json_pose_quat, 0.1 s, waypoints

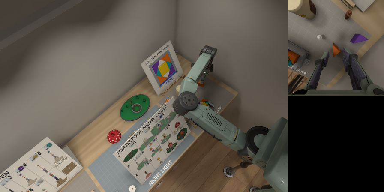R 644 -312 79, 0 0 -100, 47 -88 0, 40. Base. Camera 392 419 1119, 40 -33 -86, -76 -63 -11
{"arm": {"position": [0.644, -0.312, 0.079], "rotation": [0.002, 0.970, 0.242, 0.001], "gripper": 0.040}, "base": [0.000, 0.000, 0.000]}

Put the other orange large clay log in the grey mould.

{"arm": {"position": [0.643, -0.313, 0.053], "rotation": [0.002, 0.971, 0.241, 0.001]}, "base": [0.000, -0.001, 0.000]}
